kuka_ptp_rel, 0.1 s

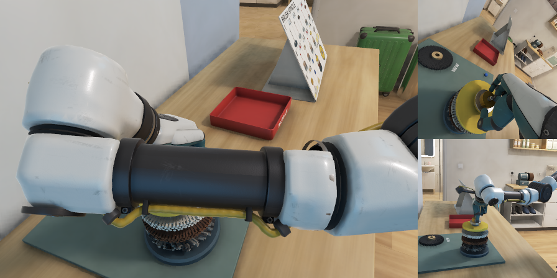R joints 57 2 40 -34 -111 110, 569 -354 948, 1 0 -100, -50 -87 0, 26, tips 17 18 106, 16 76 107, 6 43 74, -10 40 66, -22 39 59. Torso joints 379. Base. Camera 484 -57 1250, 6 -78 -62, -100 -2 -6

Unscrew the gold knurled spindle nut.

GRIP(24.6)
SET_thumb({thumb_x -0.4, thumb_y 3.0, thumb_z 0.1})
SET_index({index_x 0.0, index_y -2.5, index_z 0.0})
